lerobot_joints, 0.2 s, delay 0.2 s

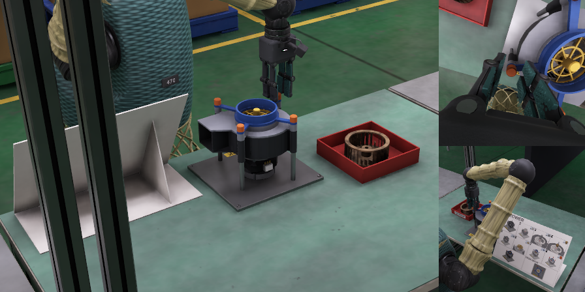R joints 140 18 56 111 -47 -65 75, 595 54 201, 0 0 -100, -11 -99 0, 32. Torso joints 508. Base. Camera 1816 -1129 987, -68 55 -49, 64 76 -4
{"j1.pos": 140.4, "j2.pos": 17.6, "j3.pos": 55.8, "j4.pos": 111.3, "j5.pos": -46.6, "j6.pos": -65.3, "j7.pos": 74.8, "grip.pos": 29, "t1.pos": 508.0, "forward.pos": 0.0, "left.pos": 0.0, "turn_left.pos": 0.0}

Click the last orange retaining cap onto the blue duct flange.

{"j1.pos": 140.8, "j2.pos": 17.6, "j3.pos": 56.0, "j4.pos": 111.0, "j5.pos": -46.1, "j6.pos": -65.9, "j7.pos": 74.6, "grip.pos": 29, "t1.pos": 507.9, "forward.pos": 0.0, "left.pos": 0.1, "turn_left.pos": 0.0}
